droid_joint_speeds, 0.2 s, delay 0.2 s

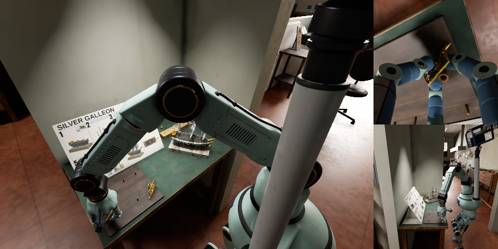R joints -51 47 89 -11 42 24, 333 430 32, 0 -4 -100, 82 58 -2, 10, tips 0 -11 147, 13 7 147, -12 7 147. Torso joints 285. Base. Camera -75 465 705, 58 -56 -60, -67 -74 5

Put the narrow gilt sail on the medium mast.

[0.00, 0.00, 0.00, 0.00, 0.00, 0.00, 1.00, 0.000, 0.031, -0.019, -0.045, -0.020, -0.025, 0.040, -0.026, -0.025, 0.000, 0.000, 0.000, 0.00]
